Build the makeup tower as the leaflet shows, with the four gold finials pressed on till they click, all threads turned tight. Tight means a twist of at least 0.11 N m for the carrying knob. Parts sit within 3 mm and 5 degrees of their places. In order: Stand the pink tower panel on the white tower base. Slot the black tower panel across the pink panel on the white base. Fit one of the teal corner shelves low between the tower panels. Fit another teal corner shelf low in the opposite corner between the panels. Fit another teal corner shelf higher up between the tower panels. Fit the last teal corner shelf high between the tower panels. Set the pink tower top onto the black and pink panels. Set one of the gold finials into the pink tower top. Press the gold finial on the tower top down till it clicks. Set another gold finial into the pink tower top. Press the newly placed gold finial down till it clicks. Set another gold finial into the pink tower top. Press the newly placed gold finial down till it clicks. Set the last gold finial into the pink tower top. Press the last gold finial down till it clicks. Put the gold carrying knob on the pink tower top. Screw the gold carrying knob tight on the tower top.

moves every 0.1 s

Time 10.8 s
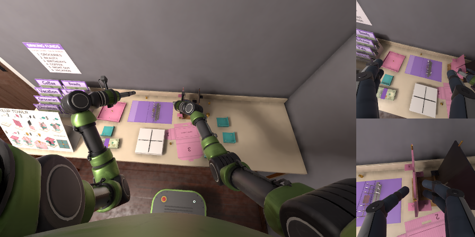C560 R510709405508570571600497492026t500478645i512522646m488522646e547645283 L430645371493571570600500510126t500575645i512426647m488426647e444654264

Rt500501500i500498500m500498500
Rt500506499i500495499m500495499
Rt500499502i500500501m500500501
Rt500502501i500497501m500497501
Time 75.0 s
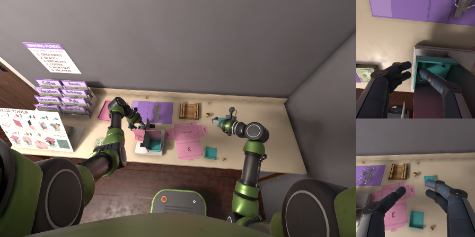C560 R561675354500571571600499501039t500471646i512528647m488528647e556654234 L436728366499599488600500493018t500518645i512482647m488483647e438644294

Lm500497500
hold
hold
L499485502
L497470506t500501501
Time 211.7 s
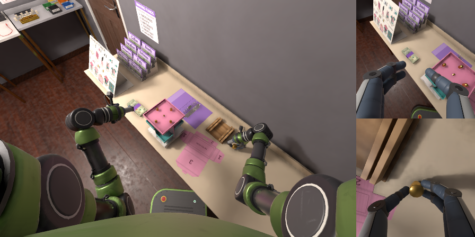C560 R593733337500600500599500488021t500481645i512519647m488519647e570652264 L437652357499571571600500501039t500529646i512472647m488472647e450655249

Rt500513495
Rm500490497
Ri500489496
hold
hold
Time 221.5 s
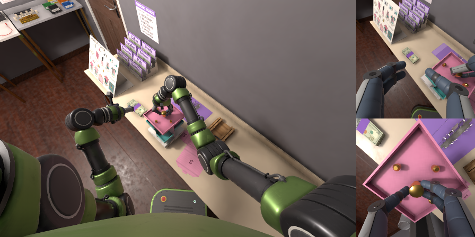C560 R483682368501600499600499502020t500481645i512519646m488518646e537639291 L437652357499571571600500501039t500529646i512472647m488472647e450655248

R501500499500559501500
R501500499500559501500
R500500500500556500500t500511496i500491497m500492497
R500500499501540500500t500504499i500497499m500497499
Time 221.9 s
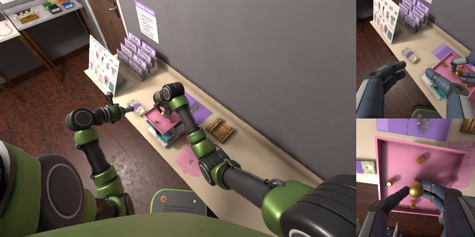C560 R483682368500600498580499440021t500481645i512519646m488518646e537643283 L437652357499571571600500501039t500529646i512472647m488472647e450655248

R500499499501518500500t500499500i500501500m500501500
R501500498501484500500t500498500i500502500m500502500
R501500498500456500500t500497500i500503500m500503500
R501500498500436500500t500497500i500503500m500503500
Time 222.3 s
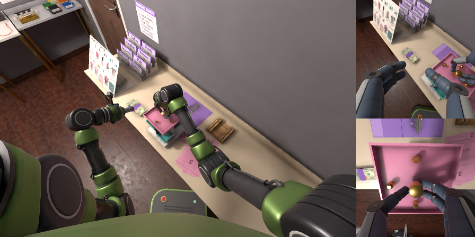C560 R483682368501600499581499441026t500478645i512521646m488520646e537643283 L437652357499571571600500501039t500529646i512472647m488472647e450655249

R500499499500428501500
R500498499501426502500
R500498499500425502500m500501500
R501498499500425502500i500501500m500501500
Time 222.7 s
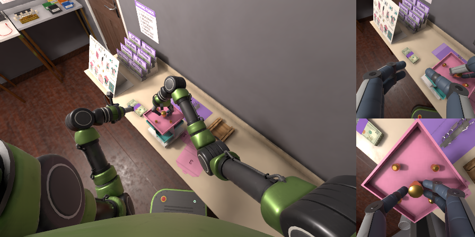C560 R483682367501600500598499520030t500476645i512523647m488523646e536638293 L437652357499571571600500501039t500529646i512472647m488472647e450655248

R501498498500429502500t500504500i500496500m500496500
R501498498499449502500t500505500i500495500
Rt500505500m500495500
Rt500499500i500495500m500495500
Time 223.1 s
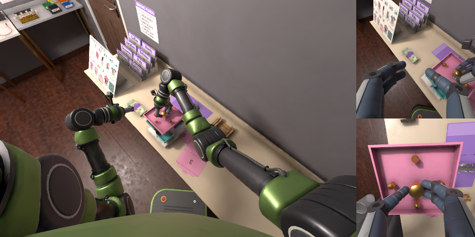C560 R483682367499600499566501575024t500479646i512520647m488520647e532629302 L437652357499571571600500501039t500529646i512472647m488472647e450655248

R501499499500502500500t500503499i500497499m500498499
R501500499500523499500t500509497i500494498m500494498
R500500499500546499500t500516494i500491496m500492496
R500500499500564499500t500516493i500490496m500490496
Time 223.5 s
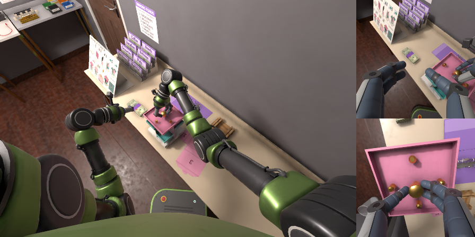C560 R483682367500600499579500561021t500480645i512519646m488518646e533632300 L437652357499571571600500501039t500529646i512472647m488472647e450655248

R500499499500572500500t500515494i500489496m500489496
R501499499501574501500t500514495
R500499499501575501500
R500499500501575501500
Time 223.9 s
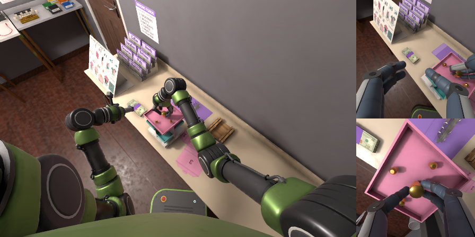C560 R483682367501600499598499483021t500481645i512519646m488518646e537641288 L437652357499571571600500501039t500529646i512472647m488472647e450655248

R500498500501571501500t500511497i500491498m500492498
R500498500501551501500t500504499i500497499m500497499
R500498500501524500500t500499500i500501500m500501500
R501498499501487500500t500498500i500502500m500502500
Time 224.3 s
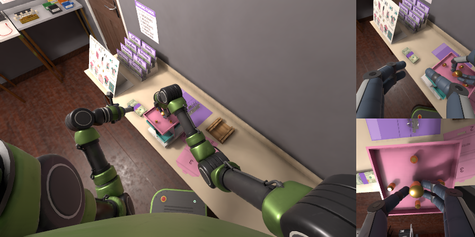C560 R483682368499600499569500428023t500480645i512520647m488519646e537644282 L437652357499571571600500501039t500529646i512472647m488472647e450655249

R501499498501456500500t500497500i500503500m500503500
R501499498501436500500
R501499499501428501500
R500498498500426501500
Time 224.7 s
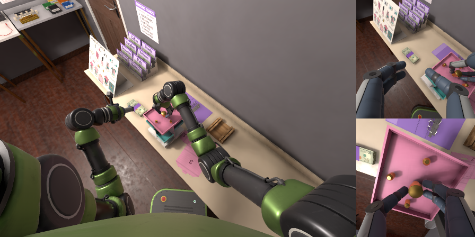C560 R483682367501600499597499478028t500477645i512522647m488522646e537641287 L437652357499571571600500501039t500529646i512472647m488472647e450655249

R500498499500425502500
R500498498500425501500
R501498499500429502500t500503500i500496500m500496500
R501498498499449501500t500504500i500495500
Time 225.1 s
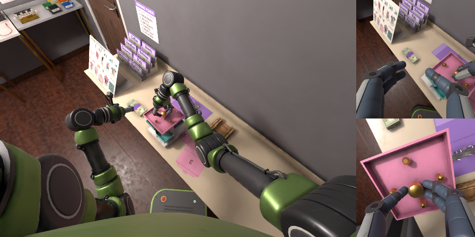C560 R483682367500600500581499558028t500477645i512522647m488522646e533633299 L437652357499571571600500501039t500529646i512472647m488472647e450655248

R501499498i500495500m500496500
Rt500499500i500495500m500499500
R501500498500502500500t500503499i500497499m500498499
R501500499500523500500t500509497i500493497m500494498
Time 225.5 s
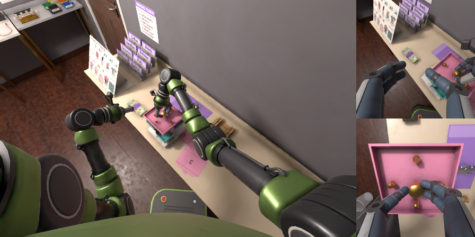C560 R483682367500600499566500576024t500478645i512519647m488519646e531629302 L437652357499571571600500501039t500529646i512472647m488472647e450655248

R501500499500546500500t500514495i500491496m500491497
R500499500500564500500t500510497i500493498m500493498
R500499499500572500500t500510497i500493498m500493498
R500499499500574500500t500511496i500491497m500492497
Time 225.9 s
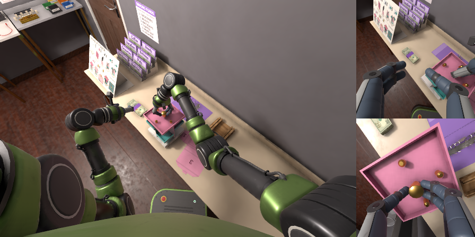C560 R483682367501600499597499525021t500480645i512518646m488518646e535637294 L437652357499571571600500501039t500529646i512472647m488472647e450655248

R500499499501575501500t500513495i500490496m500490497
R501499500501575501500i500489496
R500499500501571501500
R500498500501551501500
